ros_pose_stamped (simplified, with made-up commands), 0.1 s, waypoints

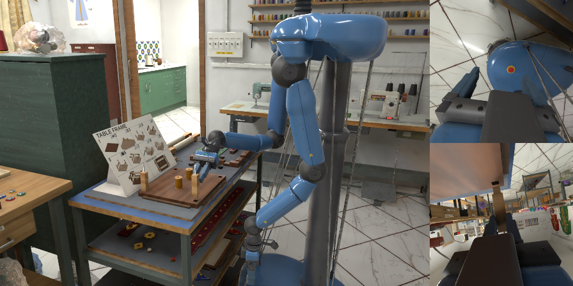R 405 172 903, 21 84 -50, -97 25 0, 23. L 176 216 513, 0 0 -100, 0 -100 0, 94. Base. Camera 154 1357 1436, 14 -94 -30, -99 -15 0
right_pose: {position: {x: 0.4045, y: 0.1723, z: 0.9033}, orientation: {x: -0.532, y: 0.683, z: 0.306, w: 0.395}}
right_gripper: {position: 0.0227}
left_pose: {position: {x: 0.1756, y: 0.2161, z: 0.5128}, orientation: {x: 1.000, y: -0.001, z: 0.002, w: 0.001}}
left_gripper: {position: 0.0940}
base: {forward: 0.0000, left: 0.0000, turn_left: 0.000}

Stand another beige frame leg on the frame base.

right_pose: {position: {x: 0.4062, y: 0.1745, z: 0.8953}, orientation: {x: -0.531, y: 0.684, z: 0.304, w: 0.397}}
right_gripper: {position: 0.0000}
left_pose: {position: {x: 0.1758, y: 0.2161, z: 0.5121}, orientation: {x: 1.000, y: -0.001, z: 0.002, w: 0.001}}
base: {forward: 0.0003, left: 0.0002, turn_left: 0.001}
